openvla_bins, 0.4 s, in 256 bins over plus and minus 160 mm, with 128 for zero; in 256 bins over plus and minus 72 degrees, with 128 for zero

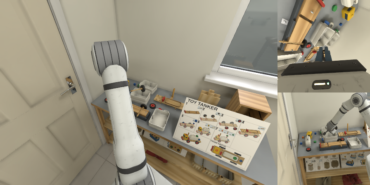R -75 -8 916, 39 13 91, -33 -90 27, 7. Base. Head -51 39. Camera 1534, 0 -78 -63

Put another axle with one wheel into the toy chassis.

93 185 141 106 116 78 0 128 128 128 128 128
